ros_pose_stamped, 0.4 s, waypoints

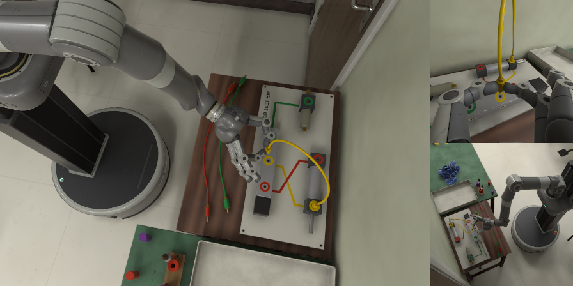R 767 -23 131, 88 -31 -36, -34 -94 -1, 8, tips 0 -18 158, 30 94 176, 0 14 160, -30 93 177. Camera 714 -340 1008, -11 33 -94, 97 23 -3
pose: {position: {x: 0.7668, y: -0.0227, z: 0.1313}, orientation: {x: 0.813, y: -0.145, z: 0.556, w: 0.091}}
gripper: {position: 0.0084}
thumb: {thumb_x: 0.0000, thumb_y: -0.0181, thumb_z: 0.1584}
index: {index_x: 0.0303, index_y: 0.0937, index_z: 0.1762}
middle: {middle_x: 0.0000, middle_y: 0.0136, middle_z: 0.1602}
ring: {ring_x: -0.0303, ring_y: 0.0935, ring_z: 0.1768}

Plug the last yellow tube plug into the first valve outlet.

pose: {position: {x: 0.7776, y: -0.0279, z: 0.1271}, orientation: {x: 0.812, y: -0.145, z: 0.557, w: 0.091}}
gripper: {position: 0.0000}
thumb: {thumb_x: 0.0000, thumb_y: -0.0026, thumb_z: 0.1484}
index: {index_x: 0.0303, index_y: 0.0928, index_z: 0.1771}
middle: {middle_x: 0.0000, middle_y: -0.0099, middle_z: 0.1442}
ring: {ring_x: -0.0303, ring_y: 0.0931, ring_z: 0.1772}
